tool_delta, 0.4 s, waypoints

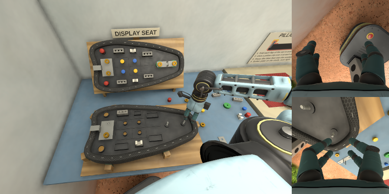R 230 519 313, 6 100 -5, 58 1 82, 39, tips 18 -28 131, 19 28 131, -19 28 131, -19 -28 131. L -286 967 -219, 0 100 0, 54 0 84, 112, tips 19 66 131, 19 -66 131, -19 -66 131, -19 66 131. Base. Head -29 50. Camera 1452, 0 77 64, 100 0 0

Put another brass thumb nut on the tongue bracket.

R415579557498499480501i500500500m500500500r500500501 L500500500 B500500500
